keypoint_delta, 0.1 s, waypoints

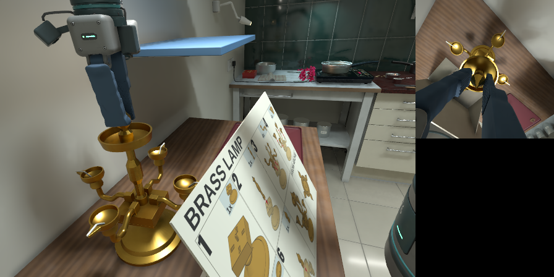R -152 128 360, 0 100 0, -10 0 99, 27. Base. Camera 412, -2 45 89, 100 5 0

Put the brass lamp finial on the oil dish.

R500501501502499486499500510 B500501500
